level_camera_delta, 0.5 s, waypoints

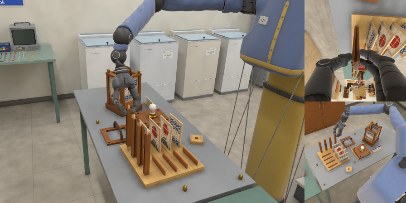R -93 573 1129, 21 87 -45, 90 1 44, 16, tips 0 -19 176, 15 20 177, -15 19 178. Base. Camera 1620, 2 42 91, 100 -4 0

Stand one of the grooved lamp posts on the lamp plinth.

R502433561500500500485t500515494i500490497m500488495 B500500500
